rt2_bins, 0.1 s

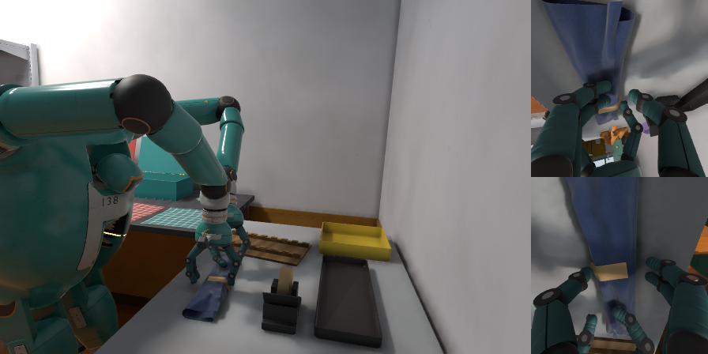R 405 -23 28, -1 0 -100, -100 -1 1, 74, tips 0 -47 146, 12 44 147, -12 45 146. L 430 54 44, 23 -47 -86, 97 6 23, 24, tips 0 21 146, 12 -20 147, -12 -20 147. Base. Camera 640 -789 420, -15 98 -17, 99 15 5

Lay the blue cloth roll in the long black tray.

0 129 128 127 128 128 128 106 128 128 128 128 128 128 128 128 128 128 128 128 128 128 128 206 128 128 128 128 128 128 128 128 128 128 128 128
